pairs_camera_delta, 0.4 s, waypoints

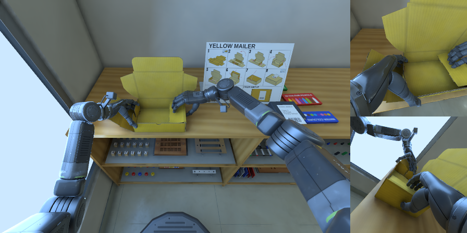R 29 -21 702, -48 58 66, -88 -31 -37, 52, tips 15 13 125, 21 80 126, 4 80 126, -12 80 122, -27 82 109. L -177 -7 682, 64 46 62, 14 72 -68, 96, tips 15 20 119, 24 -112 120, 2 -119 118, -12 -110 120, -28 -107 100. Base. Head 0 47. Camera 571, 0 -66 -75

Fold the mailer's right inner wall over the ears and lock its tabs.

R: position x=+0 y=+5 z=+6 rotation rx=+0.1 ry=-1.1 rz=+0.9 grip=-1 thumb thumb_x=+1 thumb_y=+1 thumb_z=+0 index index_x=+0 index_y=-1 index_z=+0 middle middle_x=+1 middle_y=-1 middle_z=+0 ring ring_x=+0 ring_y=+0 ring_z=+0 little little_x=+0 little_y=+0 little_z=+0 | L: position x=+1 y=+1 z=+1 rotation rx=-0.3 ry=+0.5 rz=+0.5 thumb thumb_x=+0 thumb_y=+0 thumb_z=+0 index index_x=-3 index_y=-1 index_z=-1 middle middle_x=+2 middle_y=+5 middle_z=+2 ring ring_x=+0 ring_y=+0 ring_z=+0 little little_x=+0 little_y=-1 little_z=-1 | base forward=+0 left=+0 turn_left=+0.0
